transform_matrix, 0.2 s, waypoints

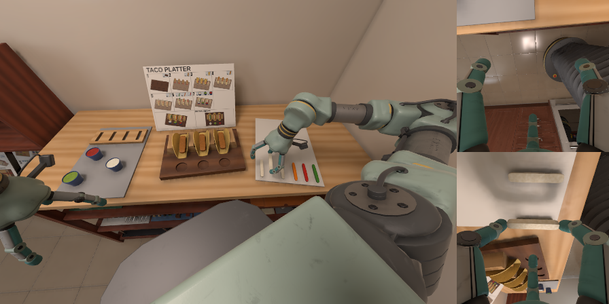R 337 -338 75, 14 21 -97, -44 89 13, 89, tips 0 -55 147, 47 29 146, -41 24 147. L 380 260 169, 0 0 -100, 0 -100 0, 142, tips 0 82 147, 71 -41 147, -71 -41 147. Base. Head -29 50. Camera 91 -38 554, 56 -31 -77, -48 -88 0
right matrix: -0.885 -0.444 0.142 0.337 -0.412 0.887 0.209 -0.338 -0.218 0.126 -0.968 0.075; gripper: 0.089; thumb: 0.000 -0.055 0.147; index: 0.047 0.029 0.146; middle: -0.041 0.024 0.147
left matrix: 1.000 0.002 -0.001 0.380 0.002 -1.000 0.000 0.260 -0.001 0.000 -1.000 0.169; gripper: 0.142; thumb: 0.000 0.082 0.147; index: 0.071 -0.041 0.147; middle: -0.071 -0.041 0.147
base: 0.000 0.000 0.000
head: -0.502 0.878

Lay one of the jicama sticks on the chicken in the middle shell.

right matrix: -0.866 -0.482 0.132 0.374 -0.450 0.867 0.215 -0.308 -0.218 0.127 -0.968 0.110; gripper: 0.074; thumb: 0.000 -0.053 0.147; index: 0.043 0.025 0.146
left matrix: 1.000 0.002 -0.002 0.380 0.002 -1.000 -0.001 0.260 -0.002 0.000 -1.000 0.169
